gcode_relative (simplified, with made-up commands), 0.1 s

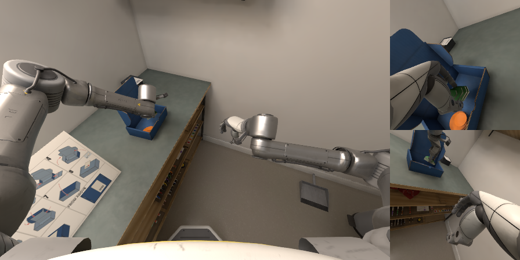R 548 -155 151, 8 4 -100, 90 43 9, 51, tips 13 17 134, 25 84 135, 7 85 135, -11 43 71. L 761 261 101, -1 0 -100, -83 -56 0, 24, tips 14 -22 134, 17 -75 136, 7 -49 68, -11 -47 61. Base. Head 0 50. Camera 133 0 702, 63 0 -77, 0 -100 0

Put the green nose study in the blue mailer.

T1 G91 G1 X0.0 Y0.0 Z0.0 A0.0 B0.0 C0.0 S51.4
T2 G91 G1 X16.6 Y-1.8 Z-1.3 A0.0 B0.0 C0.0 S8.4
